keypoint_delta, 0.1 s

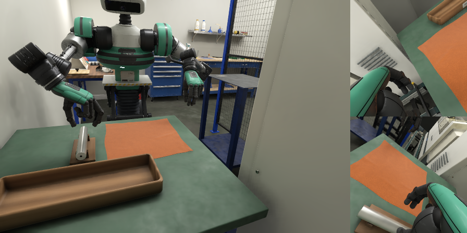R -274 255 554, 0 100 1, 96 -1 30, 46, tips 15 16 124, 24 77 126, 6 78 125, -10 40 66, -21 39 60. L 73 254 834, -6 100 -3, -33 0 94, 36, tips 15 -21 124, 24 -72 125, 7 -72 125, -10 -40 66, -22 -39 60. Base. Camera 1215, 2 37 93, 100 -5 0

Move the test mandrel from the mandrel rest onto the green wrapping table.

R494505494496500493501500506t500499500i500500500m500499500r499500500l501500499 L492511498498500504501500495t500500500i500500500m500500500l501500500 B500500500
